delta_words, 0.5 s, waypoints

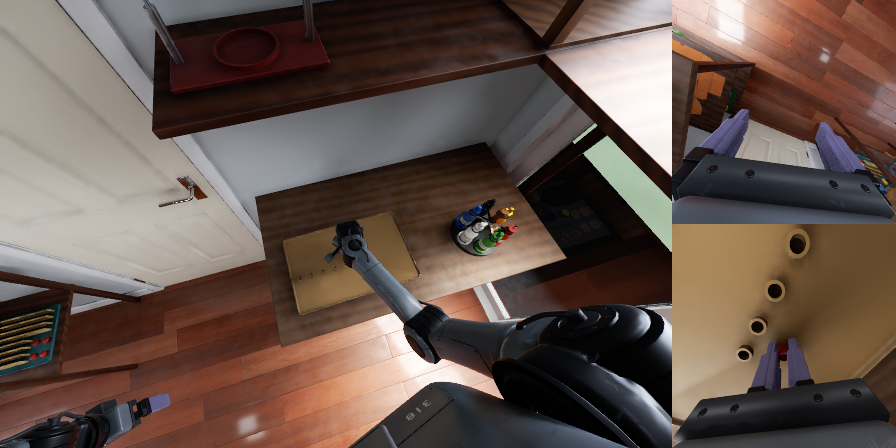R 39 921 296, 0 100 0, -84 0 55, 15. L -447 690 -168, 0 100 0, -85 0 -52, 94. Base. Head -31 66. Camera 942, 0 91 41, 100 0 0

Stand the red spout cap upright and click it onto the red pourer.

R right 1 up 13 away 1 cw 1 close 15 B500500500 E501500
